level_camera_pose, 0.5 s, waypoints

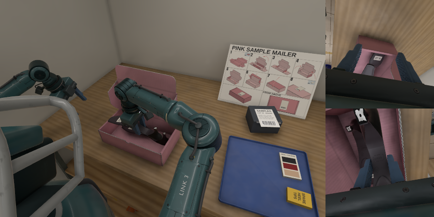R -127 566 556, 7 99 12, -47 14 -87, 30. L -392 510 653, 30 93 19, 25 -27 93, 70. Base. Camera 695, -4 64 76, 100 6 0
R468641389507599512453514413030 L402628413530593519525473593070 B500500500

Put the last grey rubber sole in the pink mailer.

R466642391507599512454514412021
